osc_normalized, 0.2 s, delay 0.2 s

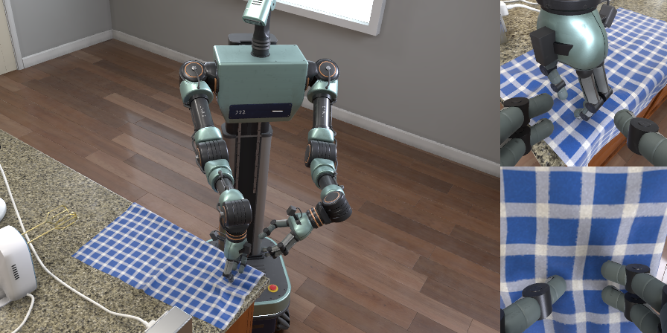R 672 -165 932, -1 1 -100, -82 57 2, 28, tips 0 -23 145, 12 22 146, -12 22 147. L 653 -72 1024, 2 -86 -50, -100 -2 0, 50, tips 0 34 145, 12 -33 147, -12 -33 147. Camera 1742 -362 2061, -81 17 -56, 17 98 6

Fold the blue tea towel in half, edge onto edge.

[0.000, 0.000, 0.000, 0.000, 0.000, 0.000, 0.76, 0.000, 0.009, 0.001, 0.000, -0.026, 0.000, 0.000, -0.023, 0.000, 0.000, 0.000, 0.000, 0.000, 0.000, 0.000, 0.21, 0.000, 0.000, 0.000, 0.000, 0.000, 0.000, 0.000, 0.000, 0.000]
